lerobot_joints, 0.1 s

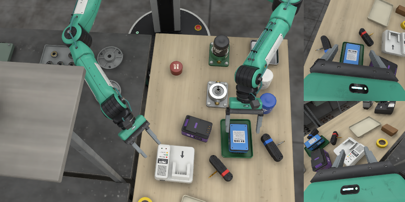R joints 83 20 -75 51 -85 39 -21, 918 -78 149, 63 58 -51, 68 -73 1, 60. L joints 94 37 -92 72 68 -54 37, 861 268 143, 68 -7 -73, -10 -100 0, 100. Torso joints 503. Camera 1229 27 1318, -39 -7 -92, 3 100 -9
{"right_j1.pos": 83.4, "right_j2.pos": 19.5, "right_j3.pos": -74.7, "right_j4.pos": 50.9, "right_j5.pos": -85.4, "right_j6.pos": 38.6, "right_j7.pos": -21.2, "right_grip.pos": 55, "left_j1.pos": 94.4, "left_j2.pos": 37.4, "left_j3.pos": -92.3, "left_j4.pos": 72.5, "left_j5.pos": 68.5, "left_j6.pos": -54.5, "left_j7.pos": 37.2, "left_grip.pos": 91, "t1.pos": 503.5}

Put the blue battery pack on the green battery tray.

{"done": true}
